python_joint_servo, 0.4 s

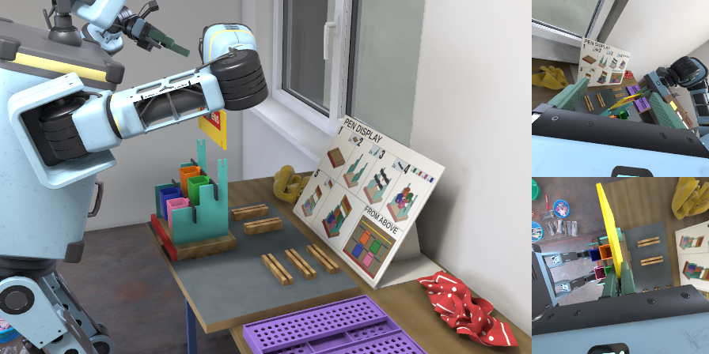R joints 124 23 -89 105 -71 73 -7, 409 18 373, 0 34 -94, 100 0 0, 5. L joints 40 69 17 138 -82 60 33, 391 250 505, 65 -69 -31, -57 -72 40, 110. Torso joints 474. Base. Camera -66 -1401 804, 38 85 -38, 92 -40 1
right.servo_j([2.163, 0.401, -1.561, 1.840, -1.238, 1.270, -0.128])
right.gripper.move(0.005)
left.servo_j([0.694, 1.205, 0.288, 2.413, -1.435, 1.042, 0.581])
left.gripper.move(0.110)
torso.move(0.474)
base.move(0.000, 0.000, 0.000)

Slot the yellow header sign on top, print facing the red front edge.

right.servo_j([2.128, 0.401, -1.586, 1.866, -1.286, 1.233, -0.111])
right.gripper.move(0.000)
left.servo_j([0.693, 1.204, 0.290, 2.413, -1.435, 1.043, 0.580])
